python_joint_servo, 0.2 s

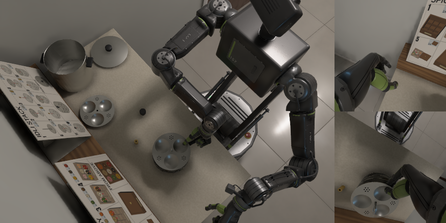R joints 87 -1 -97 94 -109 87 108, 438 68 97, 78 -16 -61, -60 13 -79, 0, tips 15 32 124, 21 47 125, 6 48 124, -10 43 56, -22 42 51. L joints 34 47 -14 102 38 -72 73, 593 341 177, 41 -47 -79, -75 -66 0, 31, tips 15 -15 125, 15 -78 126, 6 -43 74, -10 -40 66, -21 -39 59. Torso joints 418. Base. Camera 761 267 1349, -26 -27 -93, -76 65 2
right.servo_j([1.518, -0.019, -1.697, 1.636, -1.895, 1.524, 1.887])
right.gripper.move(0.000)
right.move_thumb(0.015, 0.032, 0.124)
right.move_index(0.021, 0.047, 0.125)
right.move_middle(0.006, 0.048, 0.124)
right.move_ring(-0.010, 0.043, 0.056)
right.move_little(-0.022, 0.042, 0.051)
left.servo_j([0.591, 0.821, -0.240, 1.783, 0.669, -1.264, 1.275])
left.gripper.move(0.031)
left.move_thumb(0.015, -0.015, 0.125)
left.move_index(0.015, -0.078, 0.126)
left.move_middle(0.006, -0.043, 0.074)
left.move_ring(-0.010, -0.040, 0.066)
left.move_little(-0.021, -0.039, 0.059)
torso.move(0.418)
base.move(0.000, 0.000, 0.000)

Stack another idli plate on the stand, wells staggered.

right.servo_j([1.521, -0.020, -1.695, 1.634, -1.893, 1.526, 1.886])
right.gripper.move(0.017)
right.move_thumb(0.015, 0.024, 0.124)
right.move_index(0.022, 0.064, 0.126)
right.move_middle(0.007, 0.063, 0.125)
right.move_ring(-0.010, 0.041, 0.059)
right.move_little(-0.021, 0.041, 0.055)
left.servo_j([0.591, 0.820, -0.240, 1.782, 0.669, -1.264, 1.275])
left.move_middle(0.006, -0.044, 0.073)
